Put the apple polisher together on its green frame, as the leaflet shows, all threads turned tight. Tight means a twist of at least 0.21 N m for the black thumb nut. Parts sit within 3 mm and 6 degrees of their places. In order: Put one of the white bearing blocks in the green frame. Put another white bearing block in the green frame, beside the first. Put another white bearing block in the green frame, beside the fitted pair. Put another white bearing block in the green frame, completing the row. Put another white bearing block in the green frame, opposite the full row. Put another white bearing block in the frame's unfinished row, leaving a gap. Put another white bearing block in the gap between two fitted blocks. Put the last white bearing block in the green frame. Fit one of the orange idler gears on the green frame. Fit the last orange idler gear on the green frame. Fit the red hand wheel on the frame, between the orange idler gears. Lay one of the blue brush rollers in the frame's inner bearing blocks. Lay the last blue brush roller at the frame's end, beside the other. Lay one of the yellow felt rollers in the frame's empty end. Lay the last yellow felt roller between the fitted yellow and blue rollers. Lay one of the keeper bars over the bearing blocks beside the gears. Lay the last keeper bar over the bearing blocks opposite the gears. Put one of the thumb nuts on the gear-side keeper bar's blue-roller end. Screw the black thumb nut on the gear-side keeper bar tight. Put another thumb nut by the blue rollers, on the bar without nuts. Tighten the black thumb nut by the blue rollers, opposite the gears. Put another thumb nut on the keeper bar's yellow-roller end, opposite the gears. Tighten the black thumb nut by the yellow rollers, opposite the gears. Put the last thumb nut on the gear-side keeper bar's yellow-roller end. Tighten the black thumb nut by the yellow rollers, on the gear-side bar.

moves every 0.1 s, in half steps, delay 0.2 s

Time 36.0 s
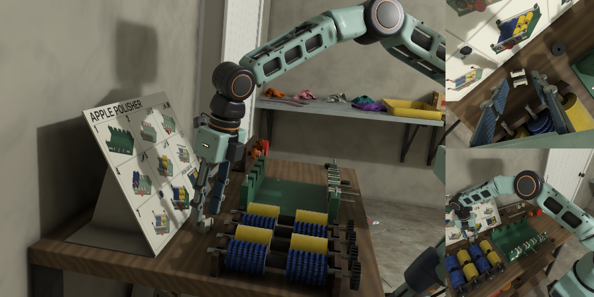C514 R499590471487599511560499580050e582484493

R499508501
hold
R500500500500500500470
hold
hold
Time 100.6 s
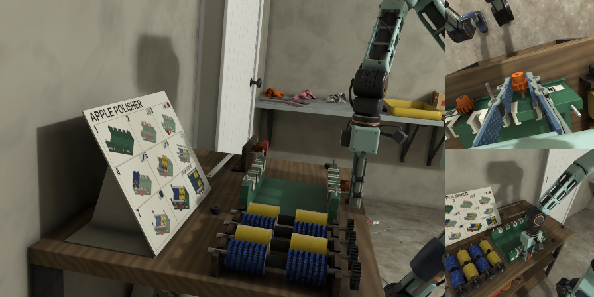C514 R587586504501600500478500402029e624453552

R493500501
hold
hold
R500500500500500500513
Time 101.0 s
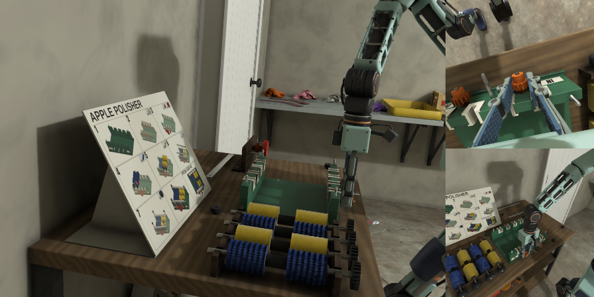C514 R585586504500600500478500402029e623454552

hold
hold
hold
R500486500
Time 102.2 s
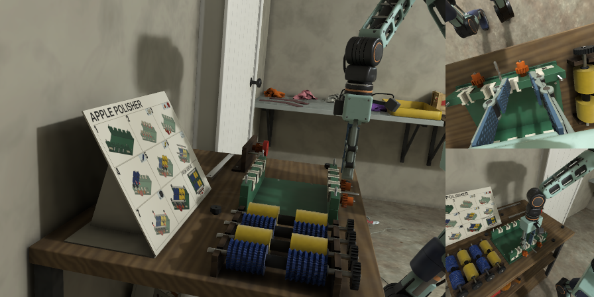C514 R582566510500600500478500402042e637446557

R448492616e510522553
R449496617e504526553
R449500615e500528548
R448500616501500501508e497530545
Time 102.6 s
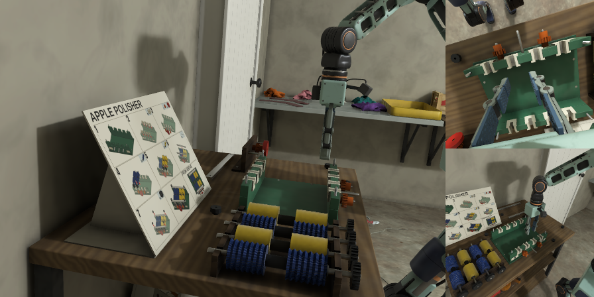C514 R571563534501600499478499402042e640450569

R449500615e495534542
R451500616e491538541
R449502615e487540536
R449500615e482542534
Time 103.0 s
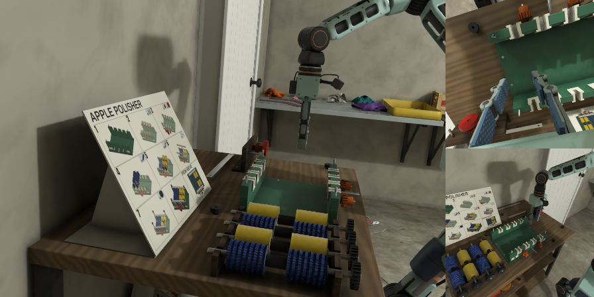C514 R561563560501600499478499402050e639458579

R451500613e480546531
R451502613e473550527
R449506615e467556524
R448510610e462562518
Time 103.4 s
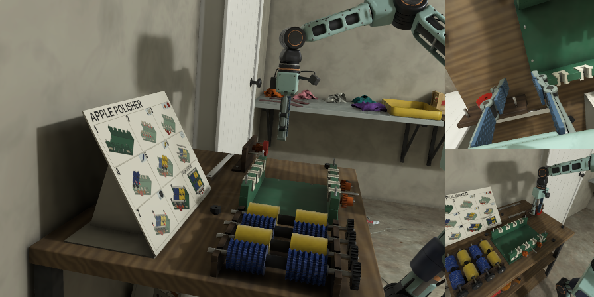C514 R550563585501600499478499402050e634469586

R451518608e454570511
R460526587e457564506
R472532559e469552504
R484528530
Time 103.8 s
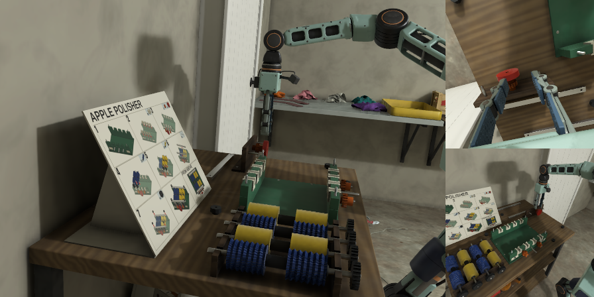C514 R540566608501600498478499403050e624484589

R492514509
hold
hold
hold
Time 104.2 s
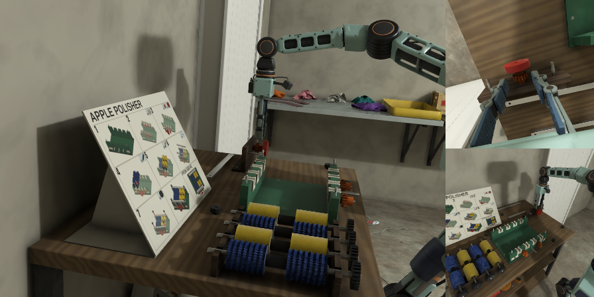C514 R538570612500600499478499402050e622488589

R500524500501500501500
R500550500
R500558500
R499548501
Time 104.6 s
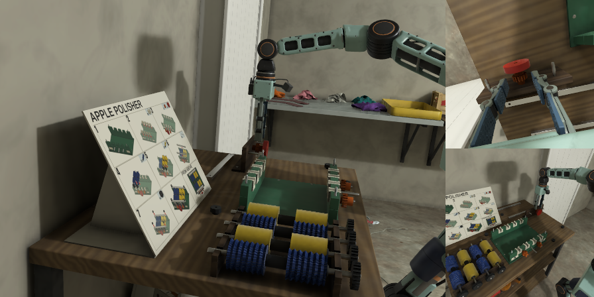C514 R538575612500600500478500402050e622490590

R500528500
hold
hold
R500500500500500500470
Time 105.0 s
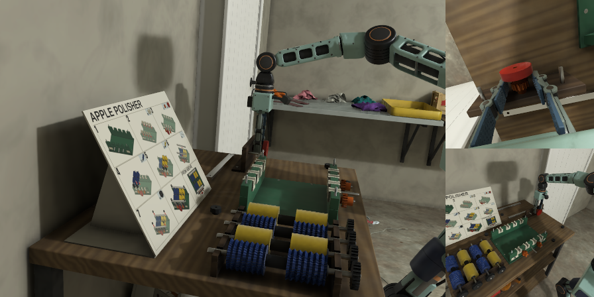C514 R538582612500600500478500402050e621492591

hold
hold
hold
hold
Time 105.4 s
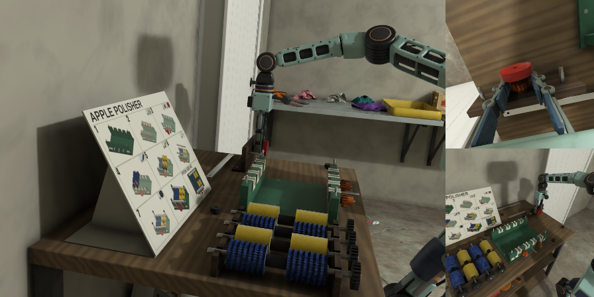C514 R538582612500600500478500402033e621493591

hold
hold
hold
R524498494
R549498489
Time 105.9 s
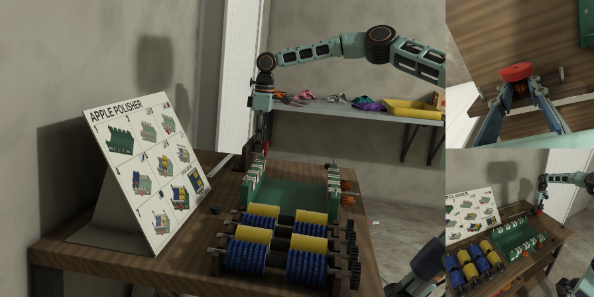C514 R538582612500600500478500402029e621493591

R562498485e558456523
R563500484e558460520
R563496484e553460514
R563488481e552456507
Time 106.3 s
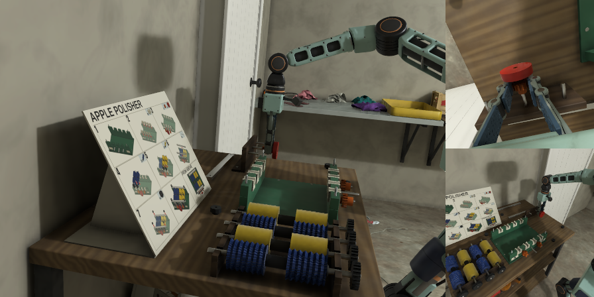C514 R550582609499600501478500402029e632483595

R571468472e561442499
R580448458e572428487
R583438440e572420473
R584440423e572418460
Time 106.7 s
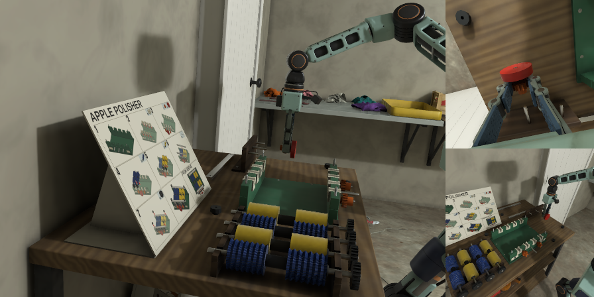C514 R565576603499600501478500402029e646470595

R582444408e567420449
R579448403e560426441
R574452399e556430434
R571452396e557434425
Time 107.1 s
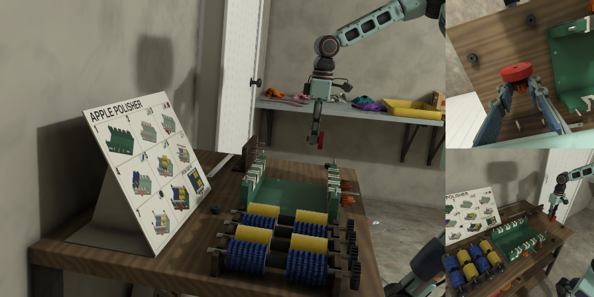C514 R583564584499600501478501402029e661452583

R571452394e559440416
R570454395e560446411
R567460400e560460423
R562464404e564488473
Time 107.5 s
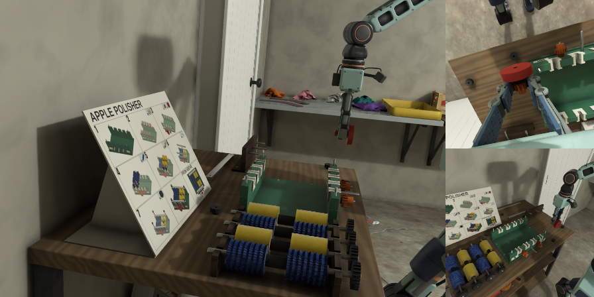C514 R599554561499600501478501402029e674438564

R560470399e560508511
R559476392
R546504387
R528540387e466480453
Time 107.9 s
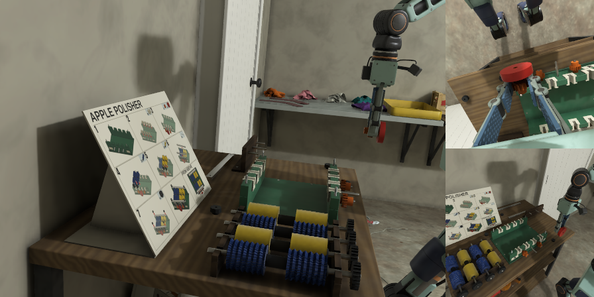C514 R612548540499600502478501402029e687437561

R506556414e446472425
R493552450e448478423
R486544475
R483544481497500500500
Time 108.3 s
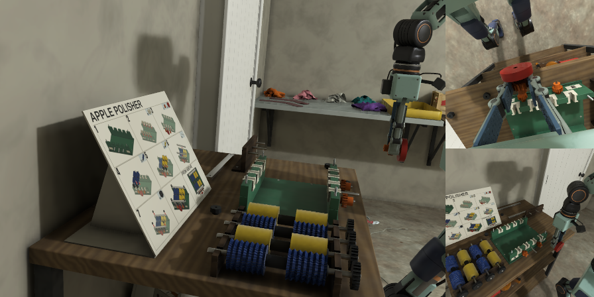C514 R616558522501600502478502402029e678432546

R483544478
R480542483
R475542493500500503500
R472544496e445530391
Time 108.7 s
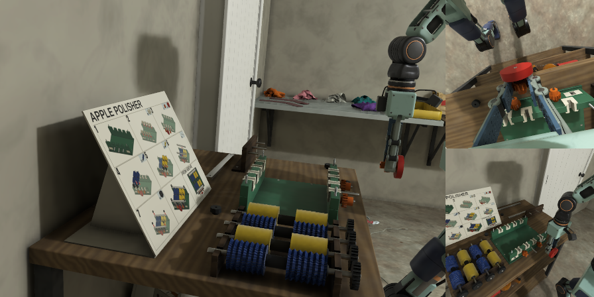C514 R613568518502600500478501402029e668431517

R478546496499500501500e444532422
R479546492e445532439
R476548492e440532457
R476554494e435534469
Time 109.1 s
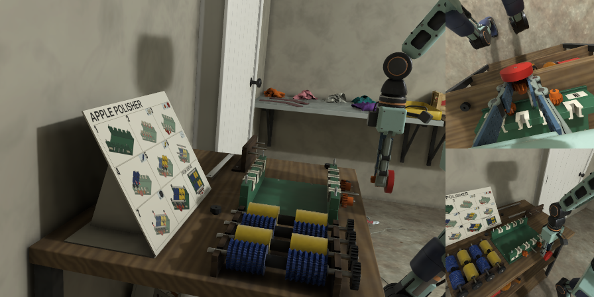C514 R608579517501600500478501403029e656438496

R483540496e453524486
hold
hold
hold
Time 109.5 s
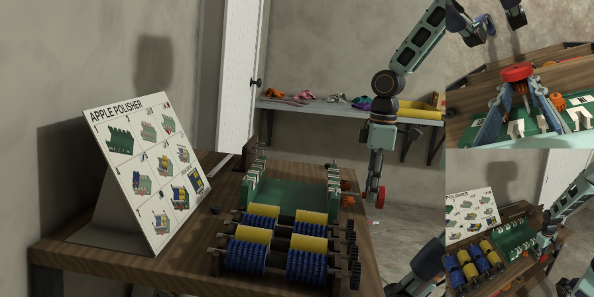C514 R604587516501600500478500403029e646443492

R497500500
R491500502
R484500503
R480500504
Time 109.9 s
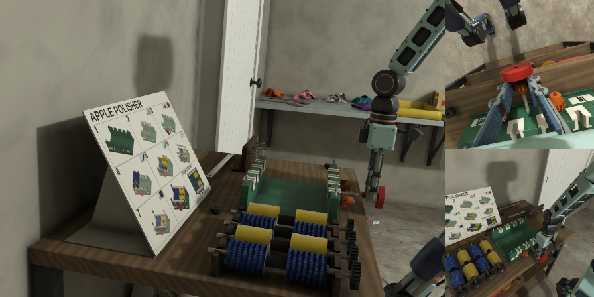C514 R604586516500600500478500403029e646443492

R486500502
hold
R500498500
hold
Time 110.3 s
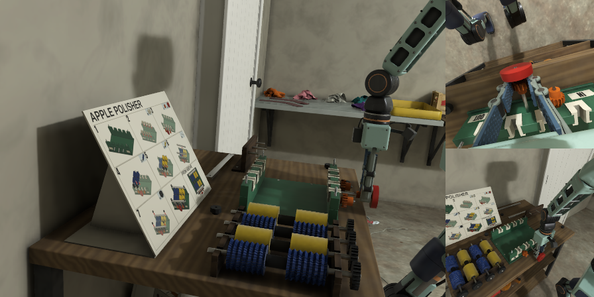C514 R601587516501600500478500403029e644444491

R496498501
R476498506
R454498511
R443498514
